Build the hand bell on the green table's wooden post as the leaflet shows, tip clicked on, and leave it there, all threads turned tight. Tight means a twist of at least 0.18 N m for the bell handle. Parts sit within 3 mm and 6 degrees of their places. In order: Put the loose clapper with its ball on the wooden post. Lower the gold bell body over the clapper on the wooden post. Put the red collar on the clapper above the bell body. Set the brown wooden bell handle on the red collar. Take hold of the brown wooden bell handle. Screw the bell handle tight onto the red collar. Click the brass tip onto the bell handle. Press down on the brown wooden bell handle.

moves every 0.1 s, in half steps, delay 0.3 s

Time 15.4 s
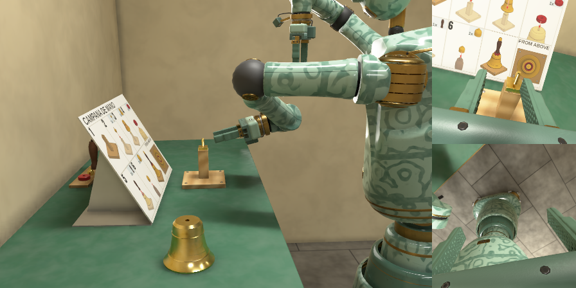C514 R571519584501600500541500591110e619479636 L499566538403525496495499600055e522519483

L479498385503462461500
L482498386501466462500
L483500388502472463500
L484502390507476463500
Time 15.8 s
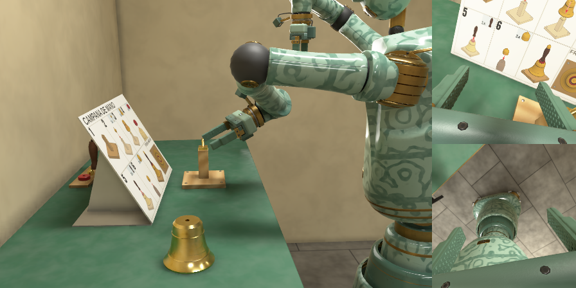C514 R571519584501600500541500591110e619479636 L494565515415546476472500596090e521510465

L484502390509480464500
L487502393514486464500e546526389
L489502396518490464500e553534394
L491504395523490464500
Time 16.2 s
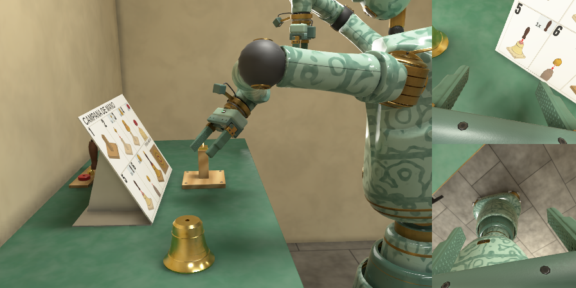C514 R571519584501600500541500591110e619479636 L490565491438568461454508588090e525509441

L492506397529490464500
L495506400533490464500
L498508401535490463500
L500510400534490465500
